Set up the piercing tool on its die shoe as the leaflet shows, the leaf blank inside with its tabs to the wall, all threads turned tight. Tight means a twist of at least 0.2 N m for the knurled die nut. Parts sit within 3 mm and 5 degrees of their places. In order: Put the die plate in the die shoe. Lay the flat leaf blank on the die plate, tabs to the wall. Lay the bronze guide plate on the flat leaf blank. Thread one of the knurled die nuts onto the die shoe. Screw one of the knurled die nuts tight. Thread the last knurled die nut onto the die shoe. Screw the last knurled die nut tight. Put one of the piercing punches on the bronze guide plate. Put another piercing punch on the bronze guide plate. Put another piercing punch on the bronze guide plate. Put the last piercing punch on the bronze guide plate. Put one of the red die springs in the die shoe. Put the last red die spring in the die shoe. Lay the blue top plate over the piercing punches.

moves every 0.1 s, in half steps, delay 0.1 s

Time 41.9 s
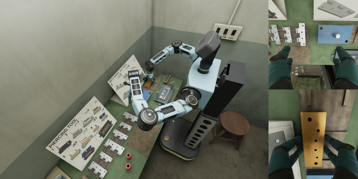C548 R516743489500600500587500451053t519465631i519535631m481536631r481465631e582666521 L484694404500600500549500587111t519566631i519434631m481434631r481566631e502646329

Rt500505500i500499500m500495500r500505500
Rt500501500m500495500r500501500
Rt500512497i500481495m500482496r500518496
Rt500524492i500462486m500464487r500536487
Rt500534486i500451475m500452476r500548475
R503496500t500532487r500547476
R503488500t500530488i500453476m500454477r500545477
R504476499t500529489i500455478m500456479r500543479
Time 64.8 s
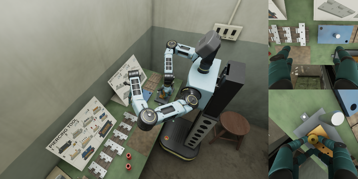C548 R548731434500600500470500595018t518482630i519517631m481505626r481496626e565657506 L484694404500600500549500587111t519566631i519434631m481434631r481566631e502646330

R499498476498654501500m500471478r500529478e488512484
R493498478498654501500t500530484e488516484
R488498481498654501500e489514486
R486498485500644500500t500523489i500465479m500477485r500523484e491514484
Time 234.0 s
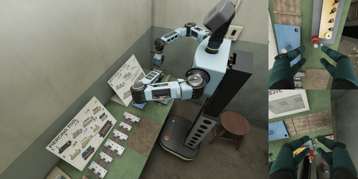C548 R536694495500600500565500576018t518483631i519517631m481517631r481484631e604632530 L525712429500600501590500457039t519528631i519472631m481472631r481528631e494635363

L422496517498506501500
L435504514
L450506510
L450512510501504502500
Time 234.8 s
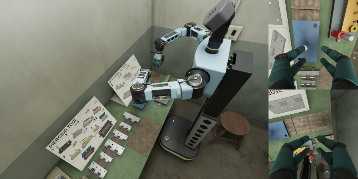C548 R536694495500600500565500576018t518483631i519517631m481517631r481484631e604632530 L502716435500600500588500453039t519528631i519472631m481472631r481528631e494634363

L462550509
L482536503501502502500
Le502504509
hold
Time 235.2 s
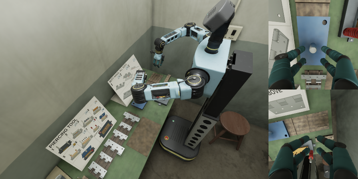C548 R536694495500600500565500576018t518483631i519517631m481517631r481484631e604632530 L495723436500600500587500451039t519528631i519472631m481472631r481528631e495638365

hold
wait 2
Lt500504501i500496501m500496501r500504501
Lt500521502i500479502m500479502r500521502
Lt500542497i500455496m500455496r500545496
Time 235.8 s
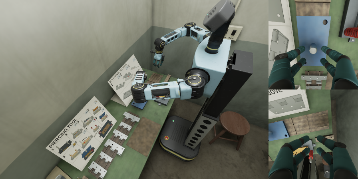C548 R536694495500600500565500576018t518483631i519517631m481517631r481484631e604632530 L495724436500600501587500451041t519529631i519472631m481472631r481528631e495638366

Lt500556484i500442484m500444485r500558484
Lt500544482i500452481m500451479r500548481
Lt500528483i500470482r500530482
hold
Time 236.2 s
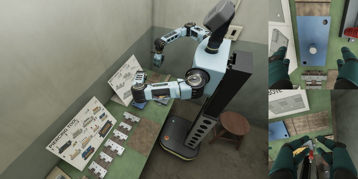C548 R536694495500600500565500576018t518483631i519517631m481517631r481484631e604632530 L495724436500600501587500451111t519583622i519419623m481420624r481581623e495638366

Lr500506495
Li500498498
L500502497t500487508i500513508m500513508r500487508
L500510497t500486509i500513509r500487509
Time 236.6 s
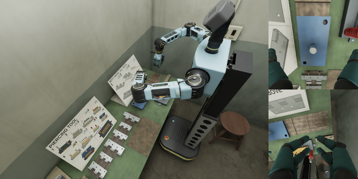C548 R536694495500600500565500576018t518483631i519517631m481517631r481484631e604632530 L495724436500600501587500451111t519595613i519407614m481408615r481594613e495638366

L502516499i500513508m500513508r500487508
L502522499t500488507i500512507m500511507r500489506
L502522499t500488508i500510506m500506504r500490506
L502524499i500506504m500505504r500494504
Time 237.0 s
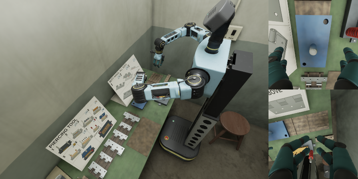C548 R536694495500600500565500576018t518483631i519517631m481517631r481484631e604632530 L495727436500600500587500451111t519578624i519423624m481423625r481578624e495639367

L502524499t500496503i500504503m500505503r500496503
L503526498t500498501i500504503m500505503r500496503
L500524497t500496501i500505502m500506502r500495502
L500524497t500490504i500513505m500513505r500487505
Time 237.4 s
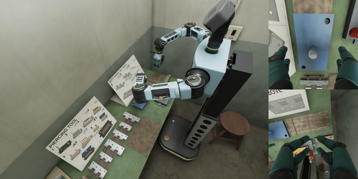C548 R536694495500600500565500576018t518483631i519517631m481517631r481484631e604632530 L495731436500600500587500451111t519570629i519428628m481428628r481572628e495641368

L500524497500500500500t500501500i500501501m500501501r500499501
L503526498
L502530499i500495498m500495498
L502538499r500502499
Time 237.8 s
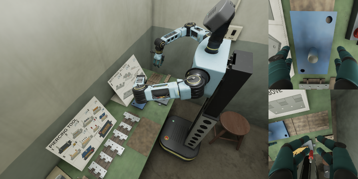C548 R536694495500600500565500576018t518483631i519517631m481517631r481484631e604632530 L495735436500600500587500451111t519569630i519432630m481432630r481569630e496643369

L502544499
L502542499
L502532499
hold
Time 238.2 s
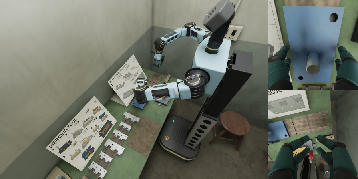C548 R536694495500600500565500576018t518483631i519517631m481517631r481484631e604632530 L495743436501600500587500451111t519570629i519430629m481430629r481570629e498647371

hold
hold
hold
Lt500493502i500505502m500505502r500494502
Li500511502m500511502r500489502
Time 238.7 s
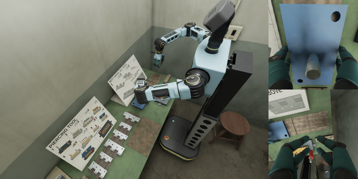C548 R536694495500600500565500576018t518483631i519517631m481517631r481484631e604632530 L495744436500600500587500451111t519570629i519430629m481430629r481570629e498648371

Lm500510502
Lt500496502i500507503m500506503r500493503
Lt500481505i500528506m500528506r500472506
Lt500466505i500550504m500550504r500450504
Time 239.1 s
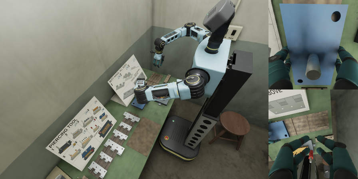C548 R536694495500600500565500576018t518483631i519517631m481517631r481484631e604632530 L495744436500600500587500451111t519567630i519434630m481434630r481566630e498648371

L500498497t500462504i500557501m500556501r500443501
L500488497m500556501
L500474497m500557500
L502442499i500557500
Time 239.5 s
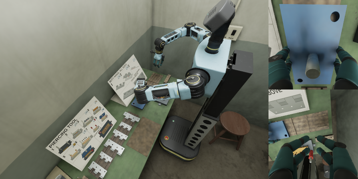C548 R536694495500600500565500576018t518483631i519517631m481517631r481484631e604632530 L495744436500600500587500451111t519563631i519435630m481435630r481563631e498648371

L506408501
L515374503
L526360505
L547360509
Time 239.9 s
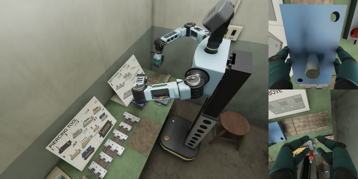C548 R536694495500600500565500576018t518483631i519517631m481517631r481484631e604632530 L496730436500600501587500451111t519563631i519435630m481435630r481563631e496642368

L568374513
L595402518
L615430523e502476542
L631460523e508492560
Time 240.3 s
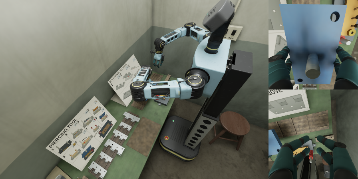C548 R536694495500600500565500576018t518483631i519517631m481517631r481484631e604632530 L508711439500600501587501451111t519563631i519435630m481435630r481563631e494633366

L638480526e512502569
L641494526e518512577
L639502524e526520583
L630506522e530520583
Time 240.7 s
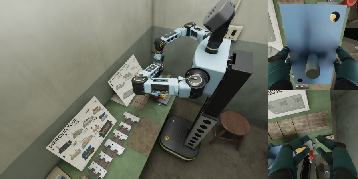C548 R536694495500600500565500576018t518483631i519517631m481517631r481484631e604632530 L530709443500600500587500451111t519563631i519435630m481435630r481563631e495633376

L616510517
L585514513
L555516506
L527510502
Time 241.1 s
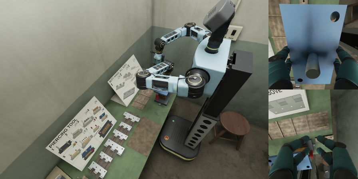C548 R536694495500600500565500576018t518483631i519517631m481517631r481484631e604632530 L548712447500600500587500451111t519563631i519435630m481435630r481563631e500637389

hold
hold
hold
hold
hold
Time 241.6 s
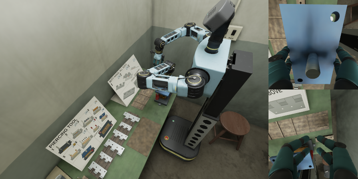C548 R536694495500600500565500576018t518483631i519517631m481517631r481484631e604632530 L550714447500600500587500451111t519563631i519435630m481435630r481563631e502638391

L502492496
hold
L502494496498500501500
L502498496i500558500r500447500
L502504496
L502508496
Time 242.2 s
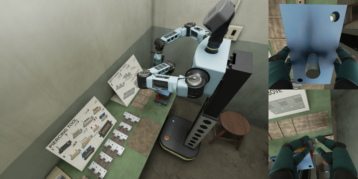C548 R536694495500600500565500576018t518483631i519517631m481517631r481484631e604632530 L550714447500600499587500451111t519563631i519435630m481435630r481563631e502638391

L502512496
L500514497
L500514497
L499518496
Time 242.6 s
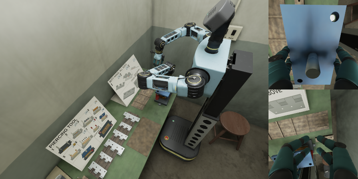C548 R536694495500600500565500576018t518483631i519517631m481517631r481484631e604632530 L550717447500600499587500451111t519563631i519435630m481435630r481563631e502640392

L499524496
L502528496
L502524496
L502514496
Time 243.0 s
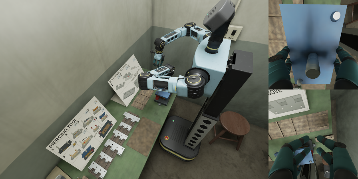C548 R536694495500600500565500576018t518483631i519517631m481517631r481484631e604632530 L550722447500600499587500451111t519563631i519435630m481435630r481563631e503642392

hold
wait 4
L499500496t500483503i500529505m500529505r500473504
Lt500501500i500501500m500501500r500501500
Lt500502500i500498500m500498500r500502500
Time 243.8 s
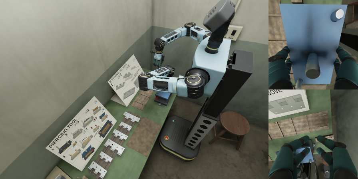C548 R536694495500600500565500576018t518483631i519517631m481517631r481484631e604632530 L550724447500600499587500451111t519563631i519435630m481435630r481563631e504643392

Lt500503500i500496499m500496499r500503500
Lt500508496i500492496m500492496r500507496
Lt500508496i500493496m500493496r500508496
Lt499506497i500496498m500496498r500506497
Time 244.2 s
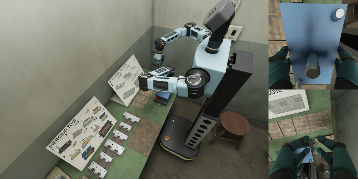C548 R536694495500600500565500576018t518483631i519517631m481517631r481484631e604632530 L550724447500600499587500451111t519568630i519430629m481430629r481568630e504643392

Lt499501500r500502499
L502494499
L503482498t500499500m500501500
L501462494i500501500m500501500
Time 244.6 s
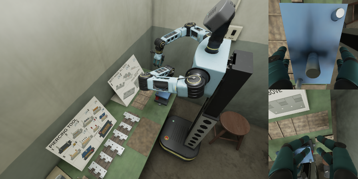C548 R536694495500600500565500576018t518483631i519517631m481517631r481484631e604632530 L550724447500600499587500451111t518573627i519426627m481426627r481573627e504643392

L496436488
L490416480
L484404469
L482412466
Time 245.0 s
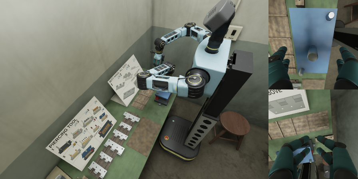C548 R536694495500600500565500576018t518483631i519517631m481517631r481484631e604632530 L549713445500600500587500451111t519573627i519427627m481427627r481573627e501639390

L484430469
L487446473
L489452476
L487450473
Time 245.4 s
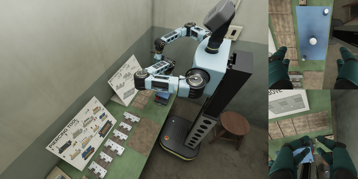C548 R536694495500600500565500576018t518483631i519517631m481517631r481484631e604632530 L546702440500600500587500451111t519573627i519427627m481427627r481573627e498632384

L483440468
L483446465
L487462470
L491484479
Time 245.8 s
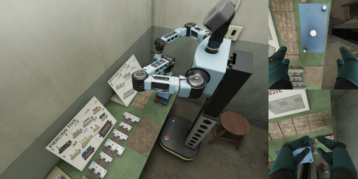C548 R536694495500600500565500576018t518483631i519517631m481517631r481484631e604632530 L543693435500600500587500451111t519573627i519427627m481427627r481573627e495627378

hold
hold
hold
hold
